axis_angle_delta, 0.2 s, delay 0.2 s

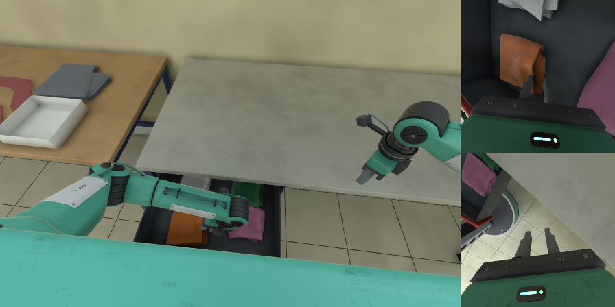R 446 -342 964, 0 0 -100, 75 -66 0, 29. L 341 115 674, -5 53 -85, 7 -85 -53, 23. Base. Head 6 54. Camera 127 5 1470, 58 6 -81, 10 -100 0

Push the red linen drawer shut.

right position: 0.0 0.0 0.0
left position: 0.1 -0.8 2.9; rotation: -1.00 -0.09 0.00 10.7; gripper: 2.6
base: 0.0 0.0 0.0
